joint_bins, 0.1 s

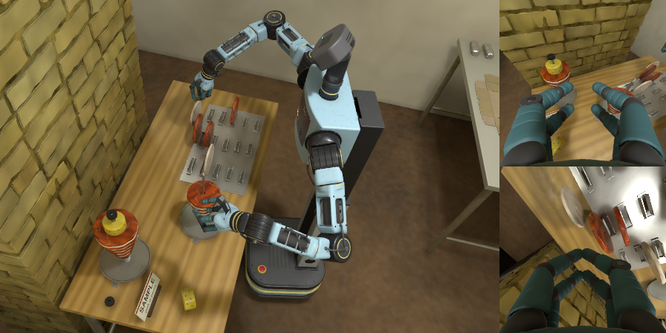R joints 99 66 -113 106 75 -64 -92, 518 -323 259, 30 -5 -95, -69 68 -25, 0, tips 18 -7 131, 19 6 132, -19 6 131, -19 -6 131. L joints -20 50 48 120 97 -73 59, 451 386 440, 72 -49 -48, -56 -83 0, 26, tips 19 21 131, 19 -21 131, -19 -21 131, -19 21 131. Torso joints 856. Base. Camera 421 1056 1531, -8 -61 -78, -99 0 10

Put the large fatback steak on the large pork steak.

124 126 127 117 135 130 109 27 128 124 128 128 133 128 128 132 128 128 123 128 128 128 128 128 128 128 128 59 128 128 128 128 128 128 128 128 128 128 128 128 128 128 128 128
